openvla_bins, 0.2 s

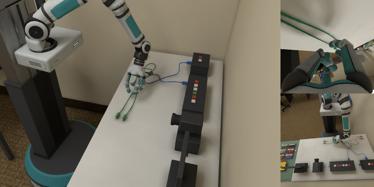R -45 -15 1464, -24 96 13, -33 5 -94, 39, tips 0 28 100, 20 -6 146, 20 28 147, -12 16 147, -20 -6 146. Base. Camera 1012, 0 -75 -66

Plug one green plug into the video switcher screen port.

128 128 128 128 128 128 64 128 128 128 128 128 128 128 128 128 128 128 128 128 128 128 133 85 128
